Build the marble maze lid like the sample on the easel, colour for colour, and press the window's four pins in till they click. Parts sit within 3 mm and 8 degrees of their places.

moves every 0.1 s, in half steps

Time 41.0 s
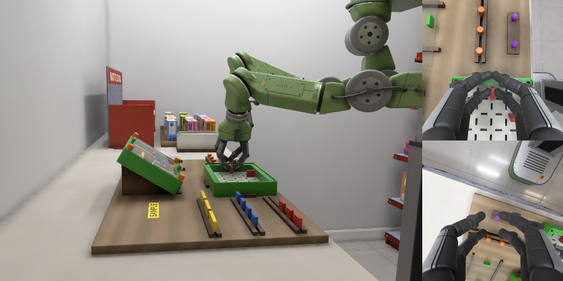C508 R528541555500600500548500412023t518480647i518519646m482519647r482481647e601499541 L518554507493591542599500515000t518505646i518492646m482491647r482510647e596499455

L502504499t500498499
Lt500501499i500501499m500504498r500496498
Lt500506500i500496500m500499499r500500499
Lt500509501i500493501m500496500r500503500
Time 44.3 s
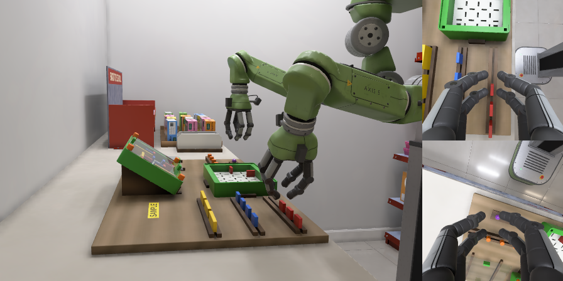C508 R528540555500600500548500412023t518480647i518519646m482519647r482481647e601499541 L541551429493591542599500517015t518515647i518484647m482485647r482515647e618502430

hold
L502500499
hold
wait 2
L502502501
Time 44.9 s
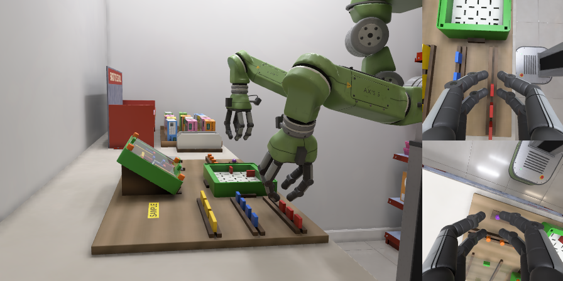C508 R528540555500600500548500412023t518480647i518519646m482519647r482481647e601499541 L541553429493591542599500516015t518515647i518484647m482485647r482515647e618503430

L501508502500502500500
Re498498501 L500512500e493516498
L502512499500502500500e496518499
L502508499e498510499
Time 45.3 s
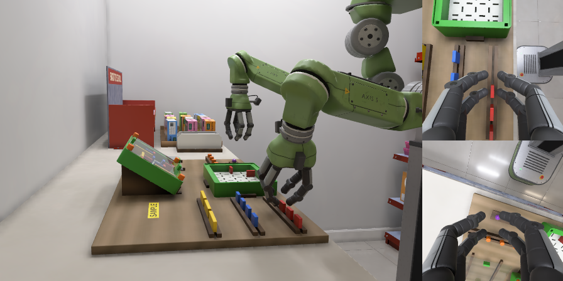C508 R528541555500600500548500412023t518480647i518519646m482519647r482481647e601499541 L541555429494591542599500515015t518515647i518484647m482485647r482515647e618505429

L502504501t500497500i500503500m500504500r500497500e498504501
L502502501t500495500i500505500m500506500r500495500e498502501
Lt500495500i500505500r500495500e498500501
Lt500495500i500505500m500506500r500494500
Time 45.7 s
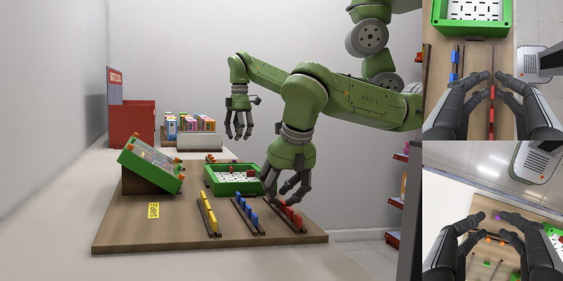C508 R528540555500600500548500412023t518480647i518519646m482519647r482481647e601499541 L541556429494591542599500515006t518510647i518489647m482489647r482511647e618506429

Lt500495500i500506500m500506500r500494500
Lt500495500i500506500m500502499r500499500
L502498499t500499499i500502499m500504498r500497498
L502488499t500497498i500505497m500509496r500492496
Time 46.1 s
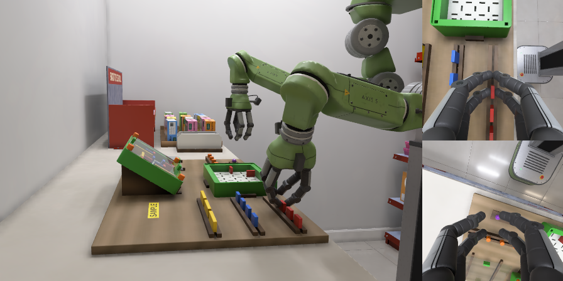C508 R528540555500600500548500412023t518480647i518519646m482519647r482481647e601499541 L541556429494591542599500515000t518507647i518493647m482490647r482511647e618506429

Re498498501 L502472501t500494496i500510494m500514494r500486494e496496499
L501456510t500492496i500512494m500516493r500484493e494496500
L497450520t500498499i500503499m500507497r500493498e492494502
L494462537e492494509
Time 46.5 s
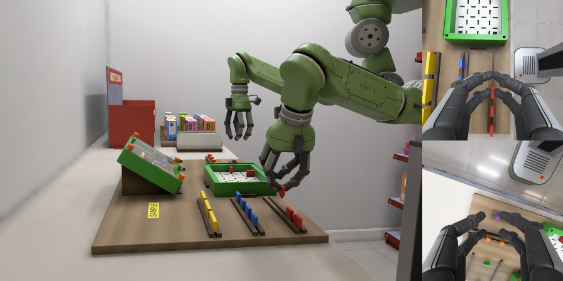C508 R528540555500600500548500412023t518480647i518519646m482519647r482481647e601499541 L541547432493591541599500515000t518506646i518494646m482491647r482510647e617505430

L490480557e494498514
Re498498501 L486492581r500493497e494504521
L481498599
L479500613
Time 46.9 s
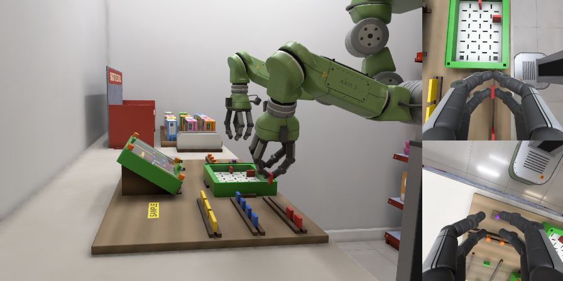C508 R528540555500600500548500412023t518480647i518519646m482519647r482481647e601499541 L537545451494591541599500515000t518506646i518494646m482491647r482510647e616505434

L479500619
L478498615
L481500604
L484500586
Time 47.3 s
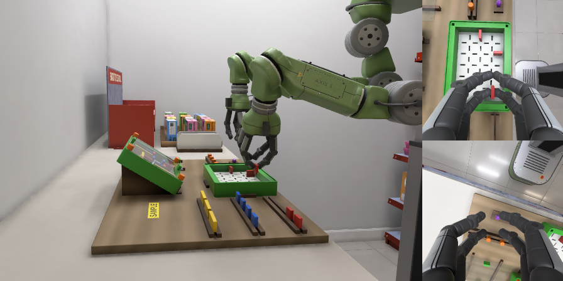C508 R528541555500600500548500412023t518480647i518519646m482519647r482481647e601499541 L532545475494591541599500515000t518506646i518494646m482491647r482510647e611505441

L488502566
L494512542t500499499i500503498
L497518524
L499516511t500498499
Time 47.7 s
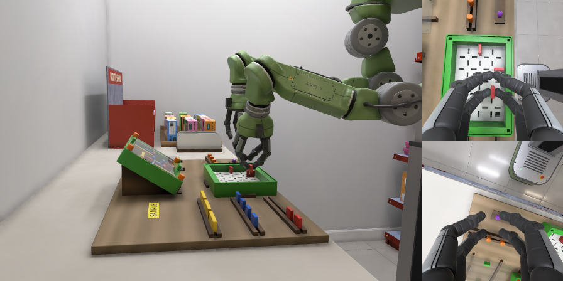C508 R528541555500600500548500412023t518480647i518519646m482519647r482481647e601499541 L530548484494591541599500515000t518507646i518494645m482491647r482510647e609506444

L501510502i500503499
L503506497
hold
hold
L502498499
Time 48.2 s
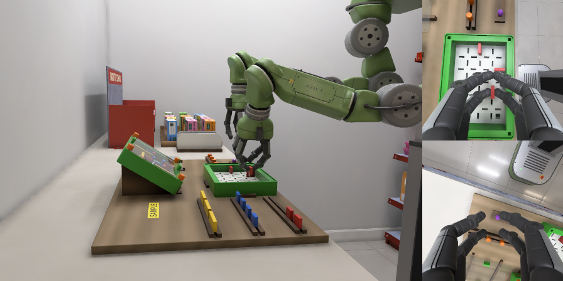C508 R528541555500600500548500412023t518480647i518519646m482519647r482481647e601499541 L530550484494591542599500515000t518507646i518494646m482491647r482510647e609507444

hold
hold
L501502498
L501504498
L501508498
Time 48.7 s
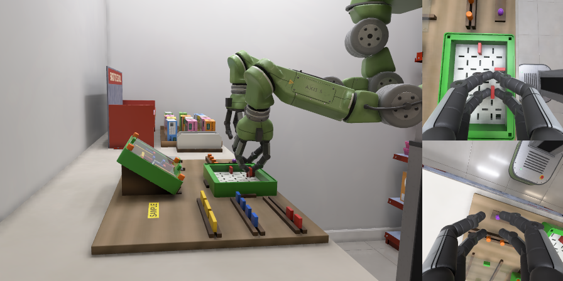C508 R528541555500600500548500412023t518480647i518519646m482519647r482481647e601499541 L530550484494591542599500515000t518507646i518494646m482491647r482510647e609507444

L501512498
Re498498501 L502514499e498514501
L504512499
L504510499
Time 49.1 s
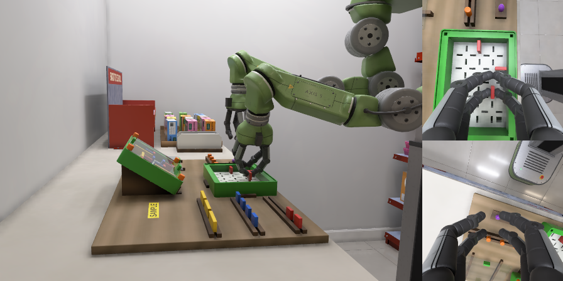C508 R528541555500600500548500412023t518480647i518519646m482519647r482481647e601499541 L530553483494591542599500515000t518507646i518494646m482491647r482510647e609509444

hold
L502502499
hold
hold
hold
